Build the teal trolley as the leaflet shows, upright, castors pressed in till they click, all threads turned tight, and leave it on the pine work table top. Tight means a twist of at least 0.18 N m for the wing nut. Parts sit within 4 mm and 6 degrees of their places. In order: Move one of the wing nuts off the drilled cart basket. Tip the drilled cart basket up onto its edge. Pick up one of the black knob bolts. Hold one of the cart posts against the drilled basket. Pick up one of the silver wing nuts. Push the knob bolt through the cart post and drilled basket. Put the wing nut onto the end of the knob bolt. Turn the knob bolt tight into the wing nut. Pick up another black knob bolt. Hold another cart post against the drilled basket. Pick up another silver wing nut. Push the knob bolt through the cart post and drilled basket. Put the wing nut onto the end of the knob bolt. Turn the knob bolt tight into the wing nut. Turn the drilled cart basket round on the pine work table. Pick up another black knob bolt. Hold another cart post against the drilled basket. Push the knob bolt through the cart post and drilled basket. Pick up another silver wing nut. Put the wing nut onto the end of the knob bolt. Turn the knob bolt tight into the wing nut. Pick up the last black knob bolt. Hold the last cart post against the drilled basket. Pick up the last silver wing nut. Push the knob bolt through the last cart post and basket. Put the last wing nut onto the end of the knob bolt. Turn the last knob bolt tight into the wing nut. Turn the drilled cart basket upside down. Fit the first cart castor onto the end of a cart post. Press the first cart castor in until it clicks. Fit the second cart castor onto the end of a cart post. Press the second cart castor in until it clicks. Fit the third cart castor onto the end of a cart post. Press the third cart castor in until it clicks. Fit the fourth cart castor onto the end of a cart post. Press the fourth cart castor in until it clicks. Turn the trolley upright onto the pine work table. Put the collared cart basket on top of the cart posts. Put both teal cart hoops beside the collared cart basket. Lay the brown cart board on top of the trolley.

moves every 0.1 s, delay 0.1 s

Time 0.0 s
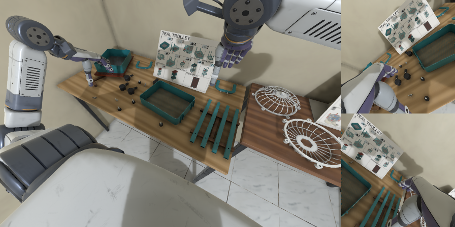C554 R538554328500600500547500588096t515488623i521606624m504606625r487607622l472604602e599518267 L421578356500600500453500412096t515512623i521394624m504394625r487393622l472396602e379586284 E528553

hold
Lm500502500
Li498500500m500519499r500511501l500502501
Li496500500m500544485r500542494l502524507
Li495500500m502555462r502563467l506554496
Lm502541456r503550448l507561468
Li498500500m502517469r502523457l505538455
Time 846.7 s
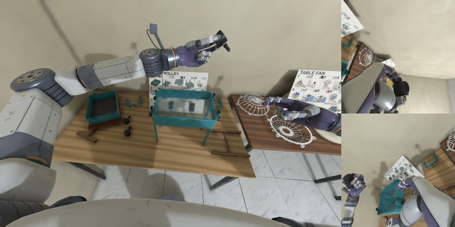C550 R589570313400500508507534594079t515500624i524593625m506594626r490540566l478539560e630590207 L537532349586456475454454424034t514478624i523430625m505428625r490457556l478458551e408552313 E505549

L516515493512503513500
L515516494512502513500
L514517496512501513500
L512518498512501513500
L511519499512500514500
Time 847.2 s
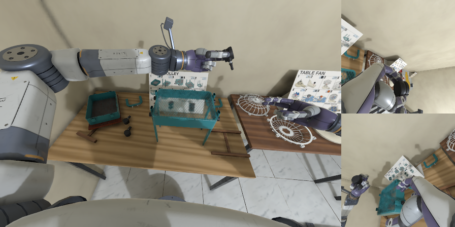C550 R589570313400500508507534594079t515500624i524593625m506594626r490540566l478539560e630590207 L546542345592485464461462416034t514478624i523430625m505428625r490457556l478458551e414538314 E505549

L510520501512498513500
L508519504513497513500
L507520506513497513500
L506519508513496512500
L505518509513495511500
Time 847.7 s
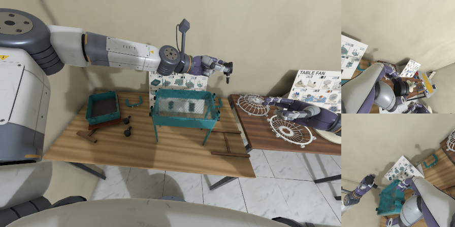C550 R589570313400500508507534594079t515500624i524593625m506594626r490540566l478539560e630590207 L551555348593518469473477407034t514478624i523430625m505428625r490457556l478458551e425520312 E505549

L503516510513494511500e522476493
L502515511513494511500
L501513512512493510500
L501512514513492509500
L500513512511493508500
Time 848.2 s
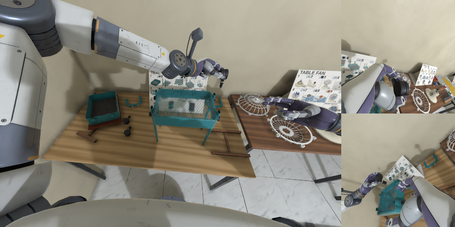C550 R589570313400500508507534594079t515500624i524593625m506594626r490540566l478539560e630589207 L552563355590541487488497401034t514478624i523430625m505428625r490457556l478458551e438508308 E505549

L499515509508495506500
L499517506505497503500
L500518503502498501500
L500515501501499501500
L500510500
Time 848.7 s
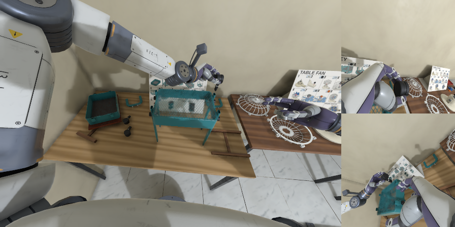C550 R589570313400500508507534594079t515500624i524593625m506594626r490540566l478539560e630589207 L551572358588548496493505400034t514478624i523430625m505428625r490457556l478458551e444509308 E505549

L500506499
hold
Lt503465487i498519494m501518493
hold
hold
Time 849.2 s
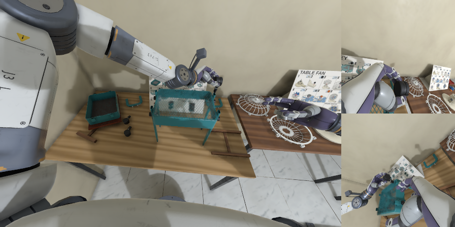C550 R589570313400500508507534594079t515500624i524593625m506594626r490540566l478539560e630589207 L551574358588548496493505400034t514478624i523430625m507428625r490457556l478458551e444510309 E505549

hold
hold
hold
L500500501499500500500
L500501501498500499500
L501503501497500499500
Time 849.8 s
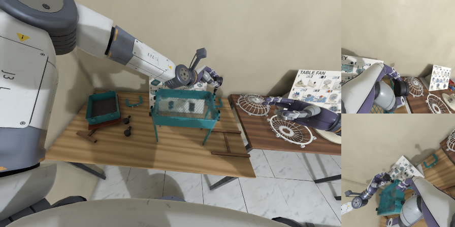C550 R589570313400500508507534594079t515500624i524593625m506594626r490540566l478539560e630589207 L551574358588548496493505400034t513478624i523430625m508428625r490457556l478458551e444510309 E505549

L501505501496500499500
L501505501495499499500
L500504502495499499500t506465488i499518495m498518494
L500503501496500499500
L500503500
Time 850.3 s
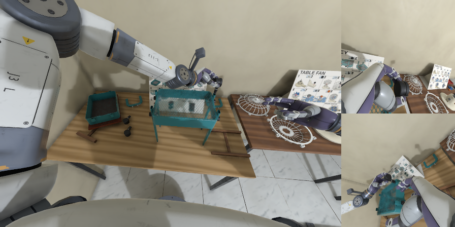C550 R589570313400500508507534594079t515500624i524593625m506594626r490540566l478539560e630589207 L552576359589546493494497400034t513478624i523430625m507428625r490457556l478458551e444512310 E505549

L500501500499500500500
L500500500
hold
hold
L500500500500500499500
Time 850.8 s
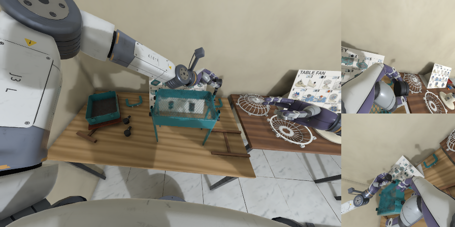C550 R589570313400500508507534594079t515500624i524593625m506594626r490540566l478539560e630589207 L552576359589545492494495400034t514478624i524430625m506428625r490457556l478458551e443513311 E505549

L499500500501500499500
L499501500502500499500
L500501500502500498500
L500501500
L499501500501500499500
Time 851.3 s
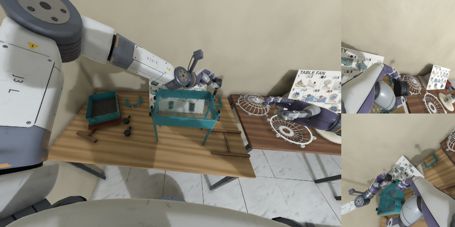C550 R589570313400500508507534594079t515500624i524593625m506594626r490540566l478539560e630589207 L552577359590543493493497400034t514478624i524430625m506428625r490457556l478458551e442515312 E505549

Lt506464487
L500500500
hold
hold
L500500500501500500500
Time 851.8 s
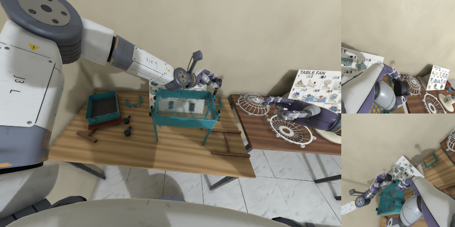C550 R589570313400500508507534594079t515500624i524593625m506594626r490540566l478539560e630589207 L551577359590543493493498400034t516478624i524430625m506428625r490457556l478458551e441516312 E505549

L500501499502500500500
L500502499503500500500
L500502500
L500502500
L500502500
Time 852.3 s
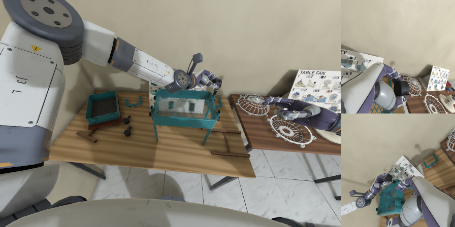C550 R589570313400500508507534594079t515500624i524593625m506594626r490540566l478539560e630589207 L552578359590543495494501400034t516478624i524430625m506428625r490457556l478458551e441517312 E505549

L500502500
L500502500
hold
Lt503464487
hold
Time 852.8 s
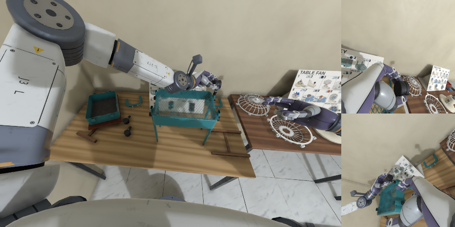C550 R589570313400500508507534594079t515500624i524593625m506594626r490540566l478539560e630589207 L552579359590543495493501400034t516478624i524430625m506428625r490457556l478458551e441517313 E505549

hold
L500500500
L500502500
L500504500
L500505500
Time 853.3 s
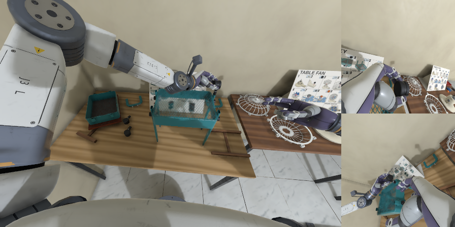C550 R589570313400500508507534594079t515500624i524593625m506594626r490540566l478539560e630589207 L552579359590543495493501400034t515478624i524430625m506428625r490457556l478458551e442517313 E505549

L500505500
L500505500
L500504500
L500503500
hold
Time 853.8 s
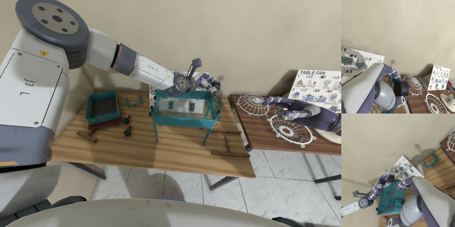C550 R589570313400500508507534594079t515500624i524593625m506594626r490540566l478539560e630589207 L552582359590543495494501400034t515478624i524430625m506428625r490457556l478458551e442520314 E505549

hold
Lt503472492i497514496m500514495
Lt501490498i499505499m500505499
Lt500501500i500499500m500499500
Lt500503500i501497500m500497500
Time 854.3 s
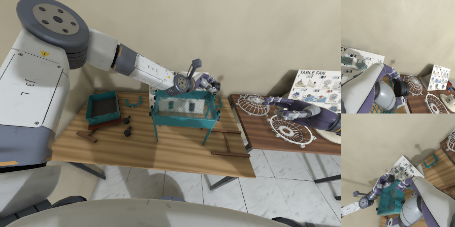C550 R589570313400500508507534594079t515500624i524593625m506594626r490540566l478539560e630589207 L552582359590543495494501400037t515480624i524429625m506427625r490457556l478458551e442520314 E505549

Lt500504500i500495500m500495500
Lt500508500i500491500m500491500r500502504l501502502
Lt500506500i500494500m500494500r500501504l500501503
Lt501503500m500499500r500502507l500501504
Lt501499500r500500504l500501503
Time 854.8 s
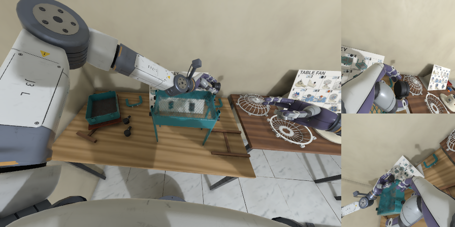C550 R589570313400500508507534594079t515500624i524593625m506594626r490540566l478539560e630589207 L552582359590543495493501400052t515487624i524421625m506419625r490459560l478459554e442520314 E505549

Lr500500503l501502504
Lt500499500r500500502
L498498500r500500502l501501503
L497495500r500500502
L496490500r500501501
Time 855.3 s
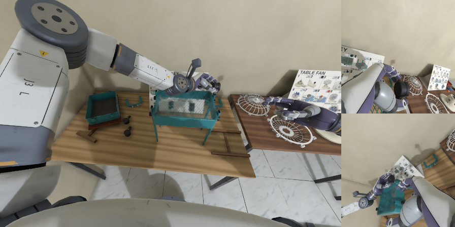C550 R589570313400500508507534594079t515500624i524593625m506594626r490540566l478539560e630589207 L551581359590543495493501400050t515486624i524421625m506421625r490459565l479461558e441519314 E505549

L496486500r500501501
L497483500
L499482500e496489495
L500485500
L500489500
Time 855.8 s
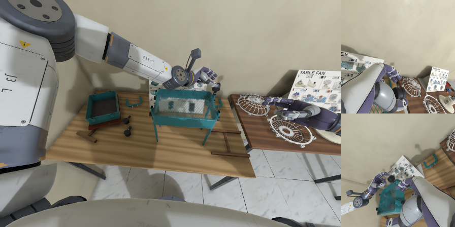C550 R589570313400500508507534594079t515500624i524593625m506594626r490540566l478539560e630590207 L550572359590543495494501400050t515486624i524421625m506421625r490460566l479462559e439513311 E505549

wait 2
L500500500
hold
Lt500494500i500506500m500506500
L500498502499499498500t500488500i500512500m500512500
L500495504497497497500t500488500i500512500m500512500
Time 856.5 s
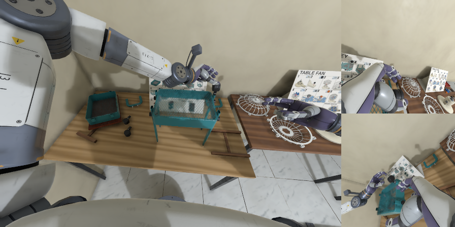C550 R589570313400500508507534594079t515500624i524593625m506594626r490540566l478539560e630590207 L550571359590543495494501400044t515483625i524424625m506424625r490460566l479462559e439513310 E505549

L499492506494495495500t500489500i500511500m500511500
L499488508491493493500t500496499i499502499m500502499l500499500
L499486509489491491500t501485496i499508498m500508497r500500498l500499499
L499485510488490490500t500497499i500502500m500502499r499500500l500500501
L499485510487491491500t501488496i499507498m500507498r500500498l500500499
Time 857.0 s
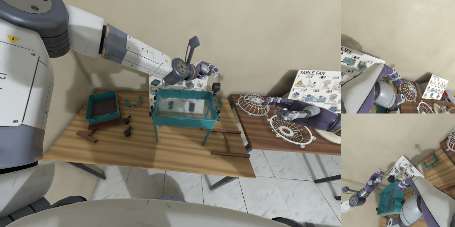C550 R589570313400500508507534594079t515500624i524593625m506594626r490540566l478539560e630590207 L549565363595530501505486401013t516466623i523438624m506438624r490460565l479461558e439511309 E505549

L499484511487491490500t499505502i500498501m500498502r500500501l500500501
L498485510488490490500t500497500i500501500m500501500r500499500l500500499
L498486510488490490500t499508503i501495502m500497502r500500502l500500501
L498487510489490490500t500504501i501498501r500500501
L498488510489490490500
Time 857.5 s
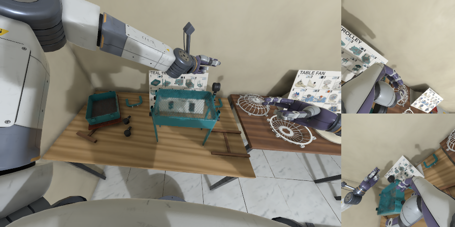C550 R589570313400500508507534594079t515500624i524593625m506594626r490540566l478539560e630590207 L549557369598515512517464408011t515465623i523439625m506439624r490460565l478461559e440507308 E505549

L497489509489490490500e499501500
L497488509489490489500e496504502
L496489510489490489500e497503502
L497490510489490489500e497505503
R500500500 L497491508490490489500e496509505
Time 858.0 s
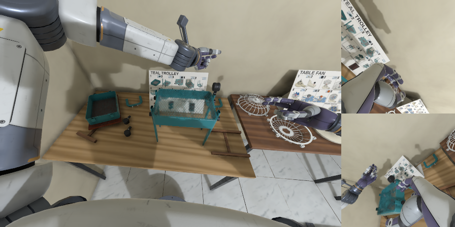C550 R589570313400500508507534594079t515500624i524593625m506594626r490540566l478539560e630589207 L547550375596500529523442422017t515469624i524437626m506438625r490460566l478461559e440507307 E505549

L497492508490490489500e497508504
L496493508490490489500
L496493508491490489500
L496493507491489488500
L497493507490489488500
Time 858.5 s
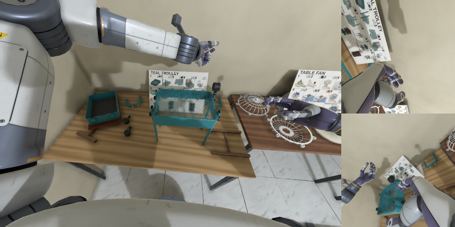C550 R589570313400500508507534594079t515500624i524593625m506594626r490540566l478539560e630589207 L545545380587488548522423440017t515469624i524437626m506438625r490460566l478461559e439511309 E505549

L497495507490489488500
L497496506492490489500
L496497505492490488500
L496497505492489488500
L496497505492489488500
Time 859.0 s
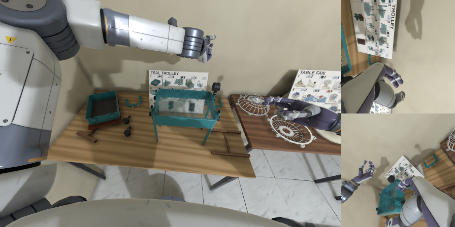C550 R589570313400500508507534594079t515500624i524593625m506594626r490540566l478539560e630589207 L542542384572479567514410458017t515469624i524437626m506438625r490460566l478461559e440513311 E505549

L497497505492489488500
L497498504492489487500
L497499504493489487500
L496500503493489488500
L496501503493489488500
